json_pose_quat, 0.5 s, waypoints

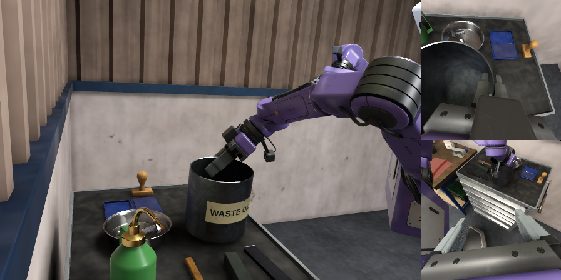R 339 -87 316, 16 73 -66, 99 -11 12, 94. L 559 277 142, 62 32 -72, 49 -87 4, 13. Camera 232 1030 405, 40 -89 -22, -91 -42 6
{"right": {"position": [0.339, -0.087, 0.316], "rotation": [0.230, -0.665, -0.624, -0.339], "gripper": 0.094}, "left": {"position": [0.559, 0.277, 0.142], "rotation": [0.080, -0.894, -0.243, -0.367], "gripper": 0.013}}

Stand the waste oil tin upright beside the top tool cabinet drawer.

{"left": {"position": [0.557, 0.277, 0.121], "rotation": [0.098, -0.901, -0.231, -0.353], "gripper": 0.000}}
